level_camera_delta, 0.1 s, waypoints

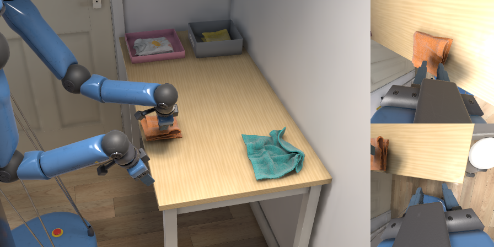R -128 1022 1111, 29 87 40, 49 23 -84, 50. L -83 1017 1375, -9 85 52, 18 53 -83, 28. Base. Camera 1093, 0 60 80, 100 0 0

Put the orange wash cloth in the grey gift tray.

R501500501499500500500 L500482500493499498500 B500500500
